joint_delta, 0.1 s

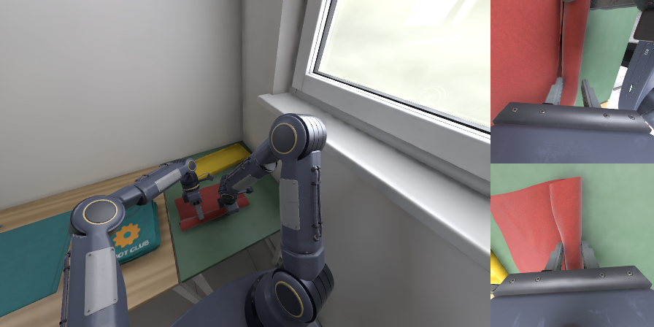R joints -9 34 -2 119 -56 26 -30, 445 -167 26, 24 -2 -97, -97 6 -24, 32. L joints -10 75 34 57 -33 94 -46, 465 -43 42, -50 3 -87, -86 5 50, 34. Torso joints 453. Base. Camera 46 -40 692, 64 -35 -68, -47 -88 0

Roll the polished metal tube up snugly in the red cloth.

R598545609382668676312492 L506434481585505410622495 B500500500
